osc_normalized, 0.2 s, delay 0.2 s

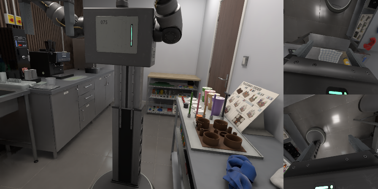R 372 -514 461, 0 0 -100, 0 -100 0, 110. L 526 -37 503, 0 0 -100, 0 100 0, 110. Base. Camera 898 288 463, -95 -18 -27, -20 98 5

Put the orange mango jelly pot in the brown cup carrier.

[0.004, 0.002, 0.000, 0.000, 0.000, 0.000, -1.00, 0.000, 0.006, 0.001, 0.000, 0.000, 0.000, -1.00, 0.000, 0.000, 0.130]
